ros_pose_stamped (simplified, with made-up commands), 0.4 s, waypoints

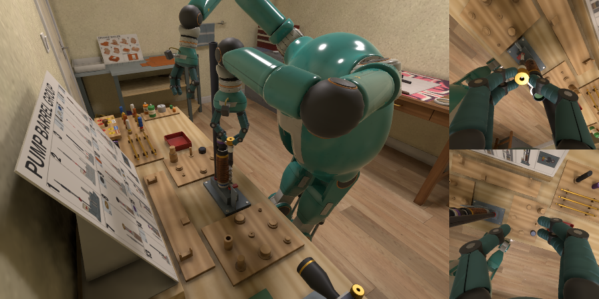R 498 -94 334, 22 15 -96, 57 -82 0, 45, tips 0 -32 145, 12 30 147, -12 30 147. L 390 139 265, 1 -1 -100, 89 -45 1, 16, tips 0 15 144, 12 -18 146, -12 -16 146. Base. Camera 542 733 617, -19 -82 -54, -97 23 -1
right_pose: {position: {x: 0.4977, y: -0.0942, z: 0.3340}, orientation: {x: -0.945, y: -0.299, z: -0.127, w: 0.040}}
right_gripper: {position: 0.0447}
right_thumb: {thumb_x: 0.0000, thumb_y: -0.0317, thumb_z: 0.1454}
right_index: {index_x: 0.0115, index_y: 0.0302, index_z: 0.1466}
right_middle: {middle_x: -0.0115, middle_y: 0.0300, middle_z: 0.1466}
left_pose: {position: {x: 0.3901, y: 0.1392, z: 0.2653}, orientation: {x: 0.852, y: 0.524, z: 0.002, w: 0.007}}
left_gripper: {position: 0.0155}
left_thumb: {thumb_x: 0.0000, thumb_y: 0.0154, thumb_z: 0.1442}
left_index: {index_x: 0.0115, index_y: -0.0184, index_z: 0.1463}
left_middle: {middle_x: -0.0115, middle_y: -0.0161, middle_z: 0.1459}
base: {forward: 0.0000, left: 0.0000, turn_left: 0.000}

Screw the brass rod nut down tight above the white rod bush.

right_pose: {position: {x: 0.4981, y: -0.0938, z: 0.3338}, orientation: {x: -0.945, y: -0.299, z: -0.127, w: 0.040}}
right_gripper: {position: 0.0449}
right_thumb: {thumb_x: 0.0000, thumb_y: -0.0320, thumb_z: 0.1454}
right_index: {index_x: 0.0115, index_y: 0.0307, index_z: 0.1468}
right_middle: {middle_x: -0.0115, middle_y: 0.0306, middle_z: 0.1467}
left_pose: {position: {x: 0.3884, y: 0.1398, z: 0.2652}, orientation: {x: 0.994, y: 0.107, z: 0.005, w: 0.003}}
left_gripper: {position: 0.0009}
left_thumb: {thumb_x: 0.0000, thumb_y: 0.0036, thumb_z: 0.1392}
left_index: {index_x: 0.0115, index_y: -0.0068, index_z: 0.1424}
left_middle: {middle_x: -0.0115, middle_y: -0.0072, middle_z: 0.1429}
base: {forward: 0.0003, left: 0.0001, turn_left: 0.000}
